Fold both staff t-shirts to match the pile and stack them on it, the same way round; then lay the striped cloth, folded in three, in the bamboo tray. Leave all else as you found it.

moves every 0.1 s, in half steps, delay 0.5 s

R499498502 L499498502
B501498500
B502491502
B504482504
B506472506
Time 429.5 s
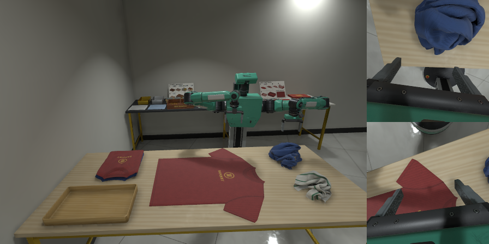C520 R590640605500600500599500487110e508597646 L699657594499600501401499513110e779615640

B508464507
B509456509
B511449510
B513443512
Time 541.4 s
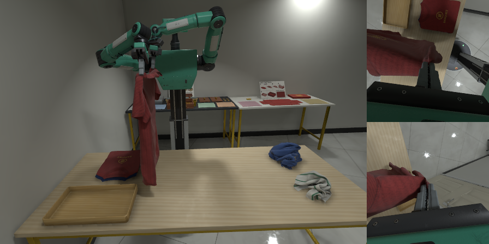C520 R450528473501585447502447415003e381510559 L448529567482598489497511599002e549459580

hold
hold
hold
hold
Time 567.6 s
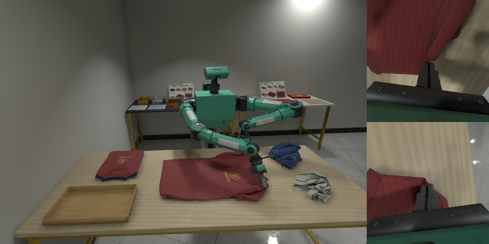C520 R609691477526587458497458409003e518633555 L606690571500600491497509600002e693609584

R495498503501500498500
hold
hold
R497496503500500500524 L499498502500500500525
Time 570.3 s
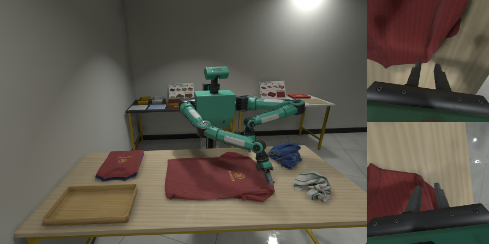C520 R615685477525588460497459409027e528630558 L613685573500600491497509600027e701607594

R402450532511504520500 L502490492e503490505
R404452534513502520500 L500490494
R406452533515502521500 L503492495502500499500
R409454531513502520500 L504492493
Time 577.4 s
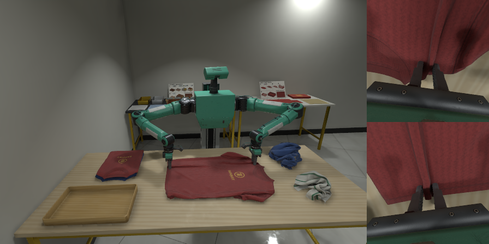C520 R467701551500600500503500400018e404627616 L619702555500600500497500600014e698613590

hold
hold
R499504502502500501490 L501504502
hold
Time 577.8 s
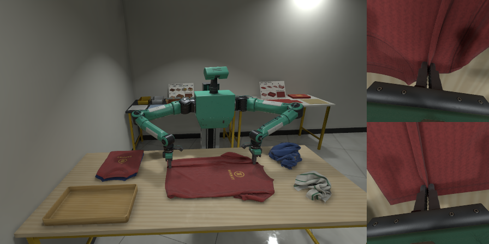C520 R467701551500600500503500400004e404626616 L619702555500600500497500600004e698613590

hold
hold
hold
hold
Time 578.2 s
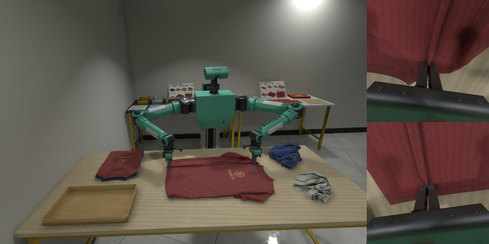C520 R467701551500600499503499400004e404626616 L619702555500600500497500600004e698613590

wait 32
R501480488 L501478488
R500454475 L502452476
R501434467 L503434468
R500432469 L504434470
R501434467 L504434468e493468496
R500438463 L503438466e491468494
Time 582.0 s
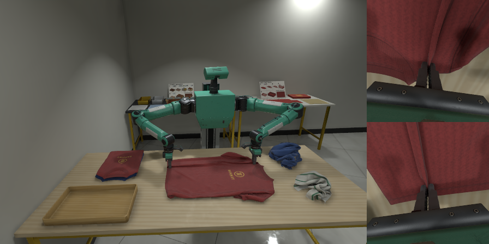C520 R467701551500600500503500400004e404626616 L619702555500600500497500600004e698613590

R501440459 L502440461e488472491
R501442457 L501442459
R501446457 L503446457
R502444455 L502446455
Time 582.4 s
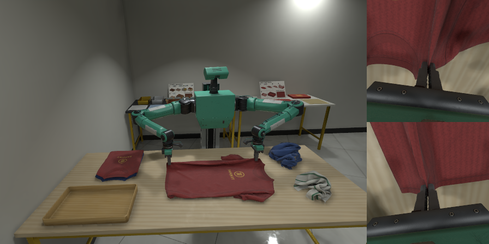C520 R467689544500600500503500400004e405624613 L619689548500600500497500600004e698608590

R502444455 L502446453
R502444455 L502444453
R502446455 L504446455e479478484
R502446455 L502446455e477474484
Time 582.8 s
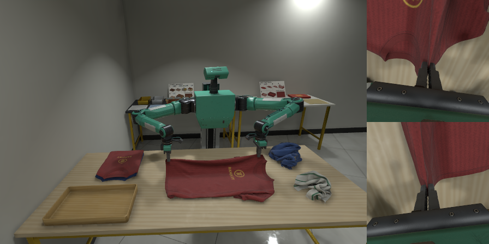C520 R467678536500600501503501400004e407622607 L620679541500600500497500600004e696602589

R502444455 L502444453
R502444455 L502444455
R502446455 L502446455
R502446455 L502448455
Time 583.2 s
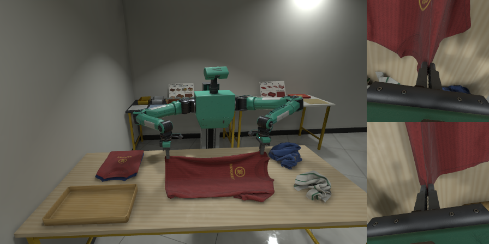C520 R467667526500600500503500400004e411619600 L620668531500600500497500600004e693598587

R502446455498500501500 L502446455
R502444455 L502444455e466478479
R501444457 L504444455e466476480
R502444455 L504446455e463478478
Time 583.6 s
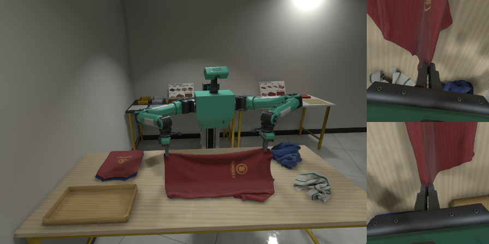C520 R467656516500600501503501400004e416616592 L620656521500600500497500600004e689594584

R502446455 L504446455
R503448459e540462465 L501448457
R502466476e526470480 L500466475
hold
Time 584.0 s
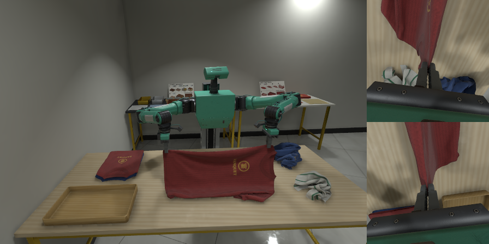C520 R467645506500600500503500400004e422612585 L621646511500600501497499600004e683590580

R499498502
L501498502
hold
hold
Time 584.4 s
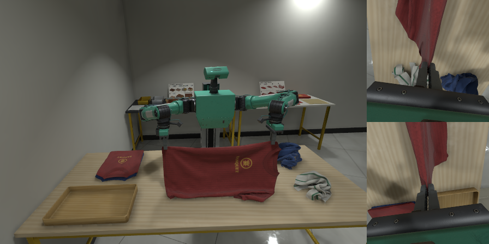C520 R468633496500600500503500400004e430605578 L621634500500600501497499600004e676585576

hold
L503498503
hold
hold
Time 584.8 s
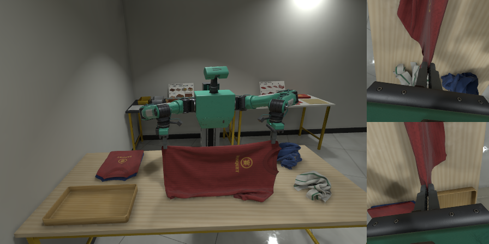C520 R468633495500600500503500400004e431603577 L621633500500600500497500600004e675585576

hold
hold
hold
hold
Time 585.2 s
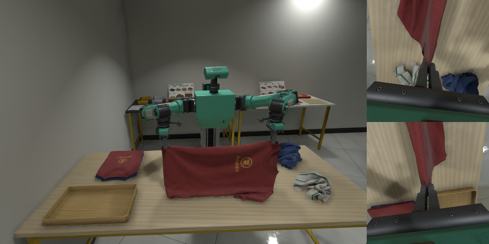C520 R468633495500600500503500400004e431603577 L621633499500600500497500600004e675585576

hold
hold
hold
hold
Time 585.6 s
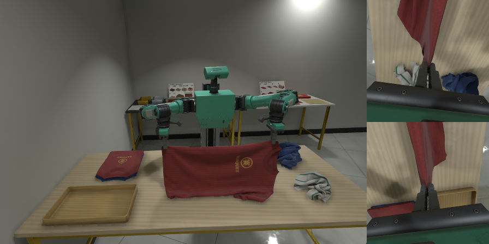C520 R468633495500600500503500400004e431603577 L621634499500600500497500600004e675585576

hold
hold
hold
hold
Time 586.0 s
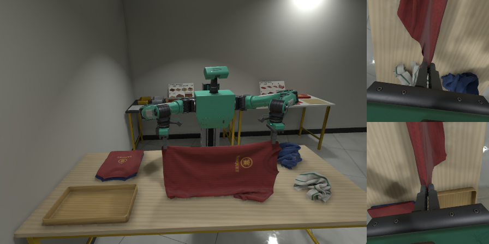C520 R468633495500600500503500400004e431603577 L621634499500600500497500600004e675585576

hold
hold
hold
hold
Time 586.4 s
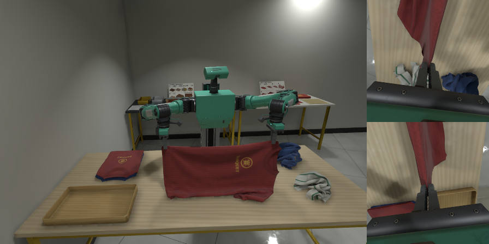C520 R468633495500600500503500400004e431603577 L621634499500600500497500600004e675585576

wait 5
R501522513 L501524513
R500546523 L503548521
R500558531 L502558532498500499500
R501550535498500499500 L501552535
R501546542496500499500 L499548541496500501500e525516515
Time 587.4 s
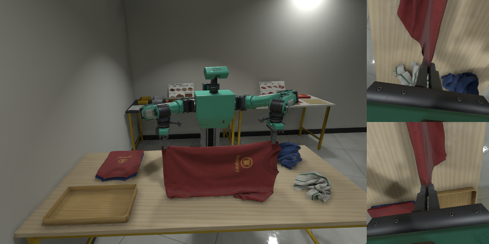C520 R468633495500600500503500400004e431603577 L621634499500600500497500600004e675585576

R500544546494500498500 L500546546496500501500
R500544548494500498500 L500542548494500500500
R498542547496500499500 L500544548
R500542548496500501500 L500544548496500499500
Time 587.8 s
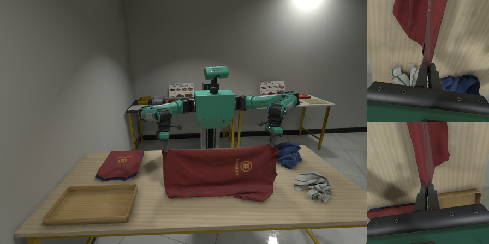C520 R468641498499600500503500400004e427607580 L621641503500600500497500600004e679588577

R500544548496500501500 L500544548496500499500
R500544548494500498500 L502544548494500500500
R500544548494500498500e476510537 L502544548494500500500e524516519
R500542546494500500500 L500544548e519512515
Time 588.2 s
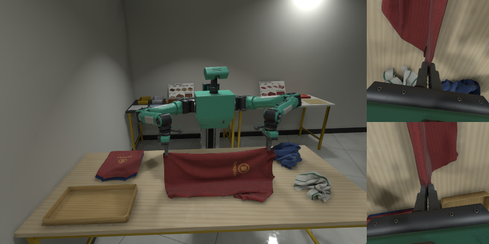C520 R468651507500600496503496400004e420613588 L621651512500600496497504600004e685592581

R500542546 L500544546496500501500
R500544548496500499500 L500544546494500500500
R500542548494500498500 L500544546
R500542548494500500500 L500544548496500499500
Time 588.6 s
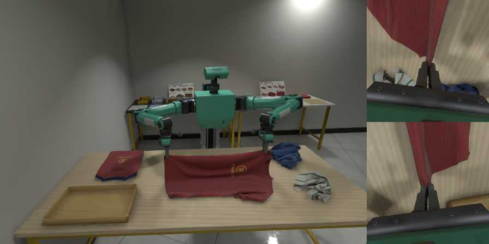C520 R467660517500600492503492400004e413617596 L621661521500600493497507600004e691596585

R498542545496500501500 L500544548496500499500
R500544546496500501500 L500544548494500500500
R500544548494500498500 L500544546494500500500
R500544548494500500500 L500544548494500500500e508516508
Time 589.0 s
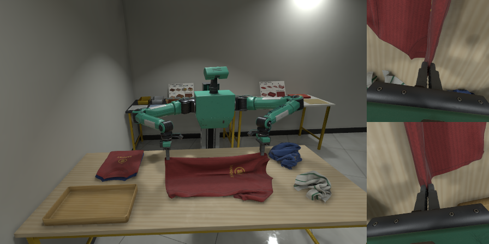C520 R467670526500599489503489401004e408619605 L620670530500599489497511599004e696599589

R498542547494500500500 L500544548
R500542548 L500542548496500501500
R500542548496500499500 L500542548496500501500
R501534552496500499500 L501536552496500499500
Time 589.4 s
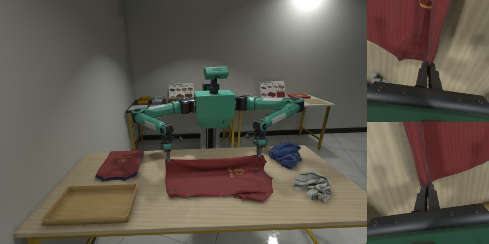C520 R467679535500599485503485401004e405621613 L620679540501599485497515599004e699603592

R499528558496500499500 L499528556498500499500
R498520562 L500520562498500499500
R499514564 L499514564
R499512566 L501512566e509510513
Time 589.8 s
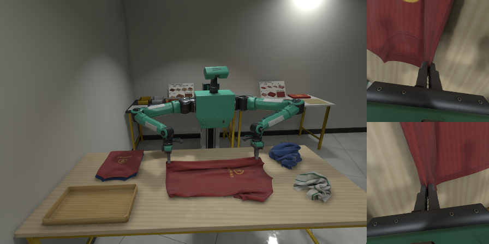C520 R466688545500598481503481402004e402621621 L620689550500598482497518598004e701607594

R499512566 L499514566e506508508
R499512566 L499512564
R498510560 L500512560
R500506539 L502508540
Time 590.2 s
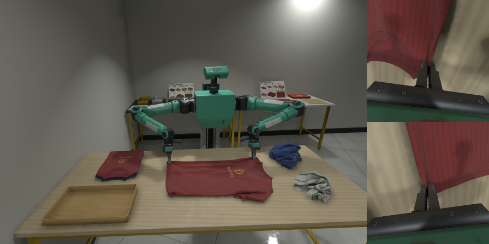C520 R466694555501598479503479402004e399621630 L619695559500598480497520598004e703612597

hold
L499498502
R500500500
R499498502499500502500
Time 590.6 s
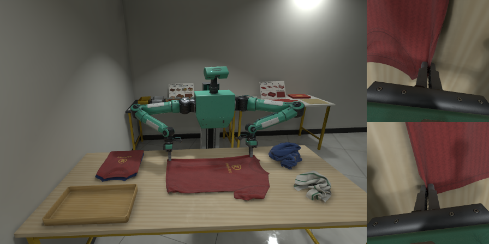C520 R466697568501598479503479402004e397618639 L619698572501598479497521598004e705614599

hold
R501498502
hold
hold
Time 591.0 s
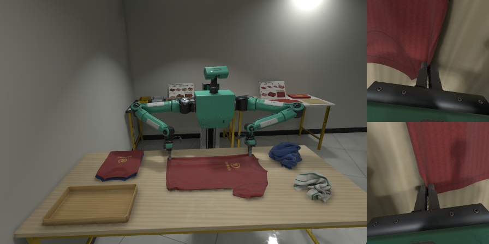C520 R466698574501598479503479402004e397617643 L619699579501598479497521598004e706615600

hold
R499498502500500500520 L501500502500500500520
hold
hold
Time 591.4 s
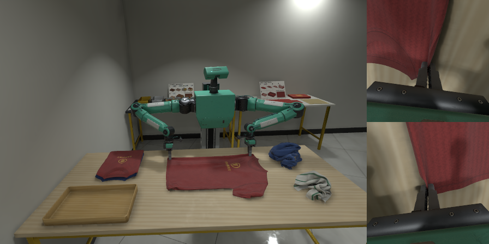C520 R466698574501598479503479402004e397617642 L619699579501598480497520598004e706615600

hold
hold
R502490509506500500500 L500490508506500502500
R501476519516500500500 L499476518516500500500
R503464521521500499500 L501464521521500499500
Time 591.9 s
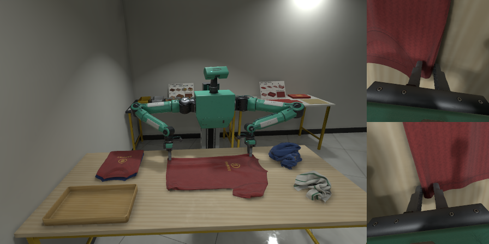C520 R466698574501598479503479402024e397617642 L619699579501598480497520598024e706615600

R503458513520500501500 L500458515520500501500
R500456506518500501500 L500458506518500501500
R501456502516500500500 L501458502516500500500
R501466502510500501500 L499468502510500501500
hold
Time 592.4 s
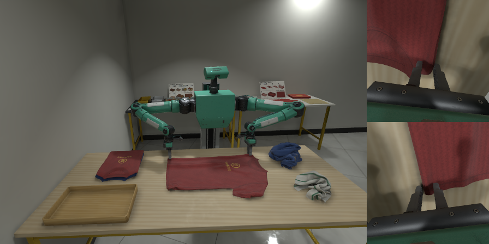C520 R466695577500599487503487401024e397617642 L619696581501599487497513599024e706614601

L501496502
hold
hold
hold
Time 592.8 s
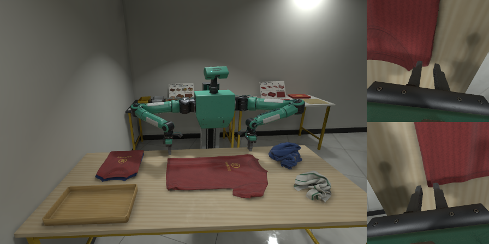C520 R466687578500600499503499400024e397617640 L619687582500600499497501600024e706609601

hold
R500500500 L500500500
hold
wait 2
R505484464500500500526 L501486465500500500525e490484489
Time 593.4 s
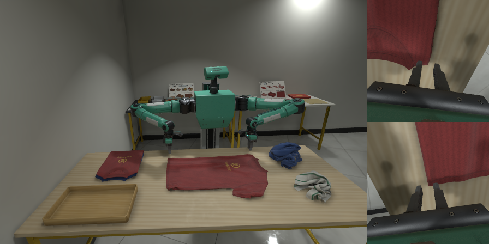C520 R466686578500600500503500400024e397617639 L619687582500600500497500600024e706608602

R510472426 L503472426e482476481
R511470404e517510413 L504466402e480476476
R511474406 L503472404e478484473
R510480408 L505480406500500500500e479490471
R510490408 L505488406e472492466
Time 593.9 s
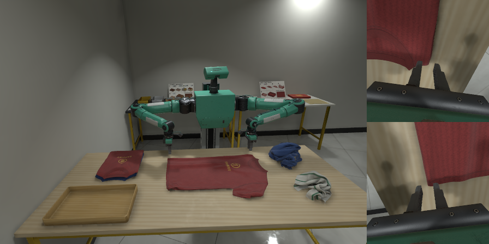C520 R466686577500600500503500400024e397617639 L619687582500600500497500600024e706608602

R509498403 L503498404
R508504403 L504504402
R508508403 L506508402
R508508403 L505506404e463506459
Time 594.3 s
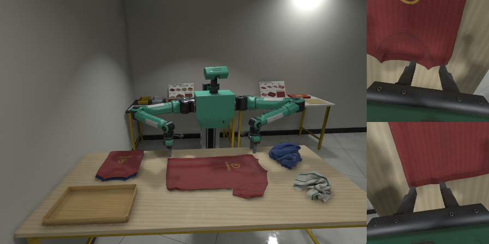C520 R468681560500600500503500400050e401619624 L619681564500600500497500600049e703604597

R509506403 L505506404e460504458
R507506411 L506506408e459504460
R504504445 L505504443
L501500480
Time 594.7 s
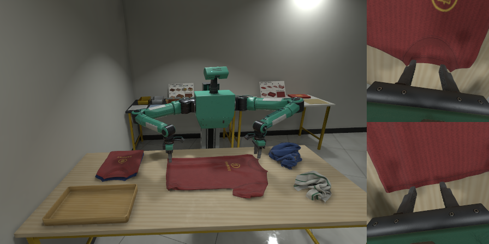C520 R469681540500600500503500400050e407622608 L620681544500600501497499600049e697603590

R501496502
R501496504
hold
hold
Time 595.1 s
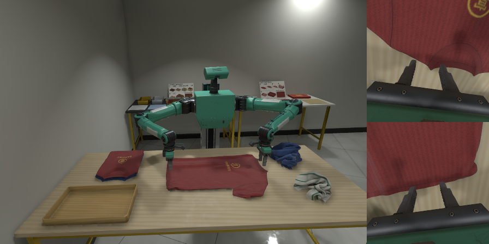C520 R471682522500600500503500400050e415624594 L621683526500600501497499600049e690604582

R495520495 L499522496
R490542489 L498544491
R487556486 L499556487
R489554487e511516489 L499556487
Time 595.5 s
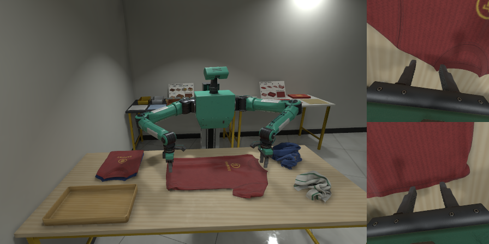C520 R471683517500600500503500400050e417624592 L621683521500600500497500600049e688604581

R493554494e508514494 L500556494
R499550498 L500554500
R500540500 L499540502
R502526501 L500526500
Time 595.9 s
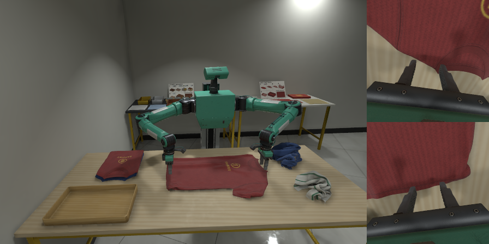C520 R470687516500600500503500400050e417626592 L621688520500600500497500600049e687607580

R501510502
L501506502
hold
hold
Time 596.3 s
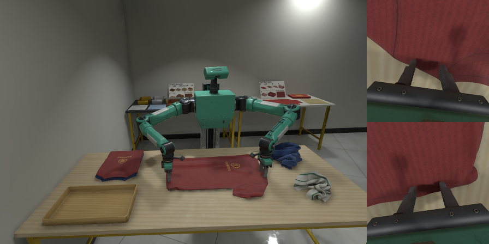C520 R469699513500600500503500400050e419629591 L621700518500600501497499600049e685612577

R499508502501500498490 L502506501500500500490
R499508502501500498490 L502506501500500500490
R499508502500500500490 L499506502500500500490
R499508502500500500490 L499506502500500500490
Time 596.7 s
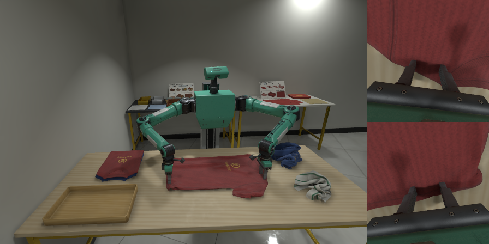C520 R469701513500600500503500400049e419630591 L621702518500600500497500600049e685614577

R499508502500500500490 L499506502500500500490
R499508504502500501490 L501506502500500500490
R499508504502500501490 L501506502500500500490
R499508504500500500490 L501506502500500500490
R499508502500500500493 L501506502500500500491
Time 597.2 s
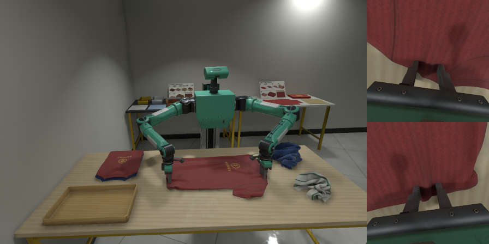C520 R469701513500600500503500400033e419631591 L621702518500600500497500600037e685614577

R499508504500500500494 L501506502500500500494
L502506501500500500495
hold
hold
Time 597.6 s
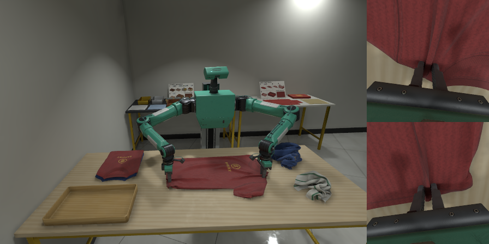C520 R469701513500600500503500400014e419631590 L621702518500600500497500600018e685614577

hold
R499508502502500501490 L501506502501500498490
hold
hold
